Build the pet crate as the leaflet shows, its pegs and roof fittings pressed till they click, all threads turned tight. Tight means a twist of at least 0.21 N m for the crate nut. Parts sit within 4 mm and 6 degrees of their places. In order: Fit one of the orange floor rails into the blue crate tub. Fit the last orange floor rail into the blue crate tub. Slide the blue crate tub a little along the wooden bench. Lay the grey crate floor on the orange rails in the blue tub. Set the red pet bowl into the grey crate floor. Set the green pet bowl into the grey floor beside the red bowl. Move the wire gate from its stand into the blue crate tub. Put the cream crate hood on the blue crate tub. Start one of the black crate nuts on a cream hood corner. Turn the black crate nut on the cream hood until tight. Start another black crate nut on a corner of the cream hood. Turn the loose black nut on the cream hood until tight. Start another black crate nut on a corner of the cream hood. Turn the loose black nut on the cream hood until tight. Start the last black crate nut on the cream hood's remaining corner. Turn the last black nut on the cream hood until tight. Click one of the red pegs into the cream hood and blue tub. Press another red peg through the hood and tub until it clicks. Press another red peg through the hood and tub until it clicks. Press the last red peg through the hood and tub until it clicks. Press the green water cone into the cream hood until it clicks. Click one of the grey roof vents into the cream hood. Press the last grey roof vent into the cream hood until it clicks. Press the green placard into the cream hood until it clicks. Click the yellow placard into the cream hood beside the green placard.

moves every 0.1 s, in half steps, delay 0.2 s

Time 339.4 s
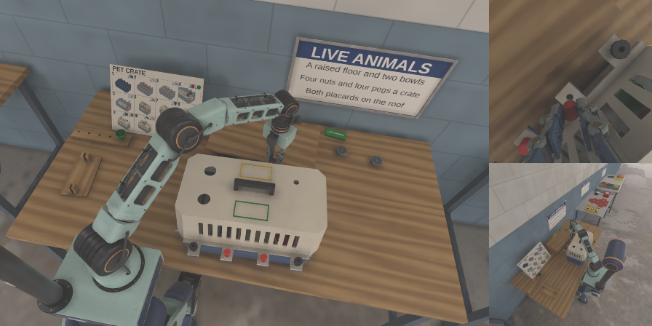C554 R540742434500600501577500436020e469651387

R498532500
R500530500
R500528500
R498534498
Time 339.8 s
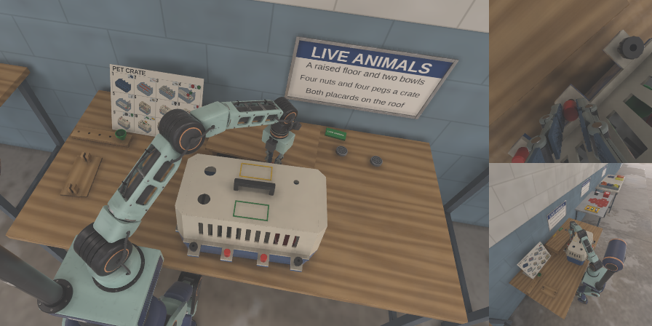C554 R540750435500600501577501436020e470653388

R498546498
R498548498
hold
hold
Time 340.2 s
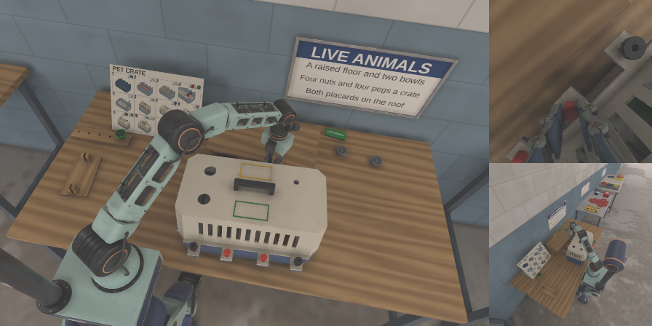C554 R540750435501600502577501436020e470653388

hold
R495534497
R497522496
R497510496
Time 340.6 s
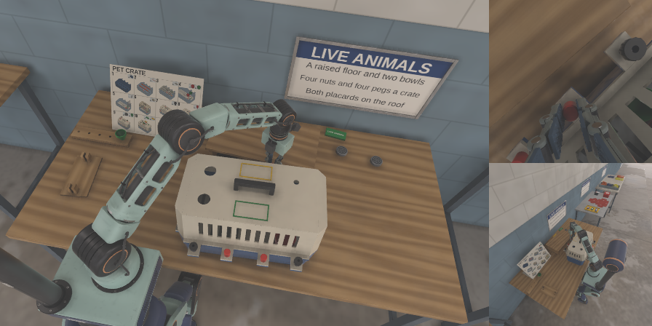C554 R540750435501600502577501436020e470653388

R497500496
R497498496
hold
hold
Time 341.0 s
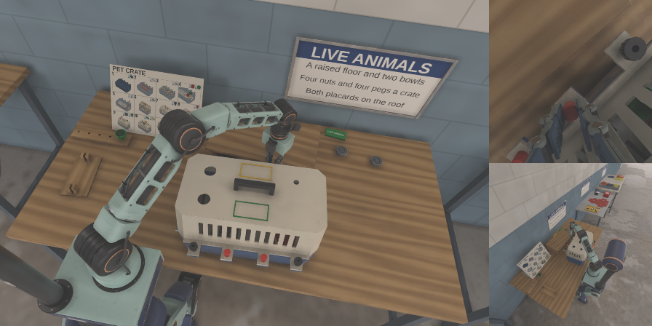C554 R540750434500600501577501436020e470653388

R498500500500500500516
hold
hold
hold
hold
